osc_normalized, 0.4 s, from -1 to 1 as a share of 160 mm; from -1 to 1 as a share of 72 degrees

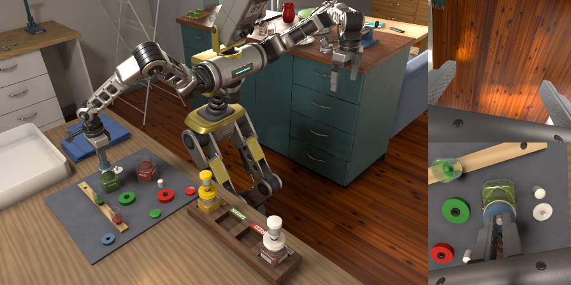R -5 -600 141, 0 0 -100, -100 4 0, 9. L 475 141 331, 0 0 -100, 0 100 0, 110. Base. Camera 1089 -933 894, -66 51 -56, 65 76 -8

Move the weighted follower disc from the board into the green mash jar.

[-0.005, 0.005, -0.138, 0.000, 0.000, 0.000, 0.89, 0.000, 0.000, 0.000, 0.000, 0.000, 0.000, -1.00, 0.000, 0.000, 0.000]
